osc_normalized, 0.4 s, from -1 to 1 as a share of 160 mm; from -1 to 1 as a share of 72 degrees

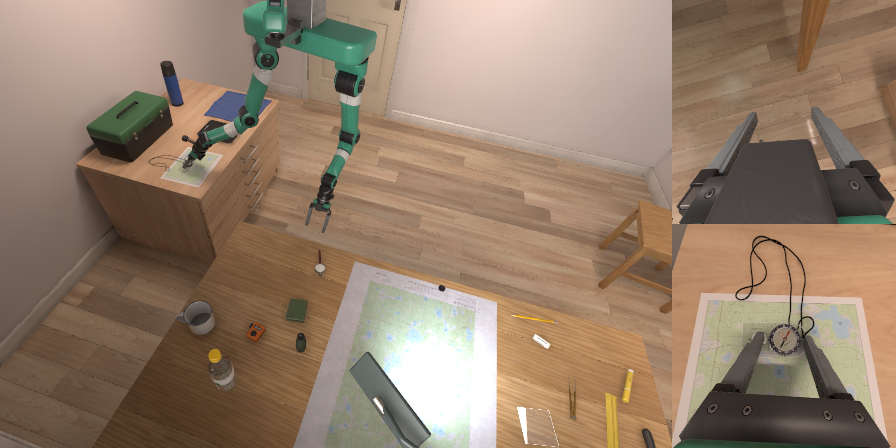R 241 -574 638, 9 -61 -79, -99 -15 -1, 58. L 238 199 572, 48 0 -88, 0 -100 0, 80. Base. Camera 1284 737 1938, -61 -25 -75, -45 89 7

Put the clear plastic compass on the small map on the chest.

[-0.002, 0.013, 0.162, 0.000, 0.000, 0.000, -0.45, 0.000, 0.000, 0.000, 0.000, 0.000, 0.000, -1.00, 0.000, 0.000, 0.000]
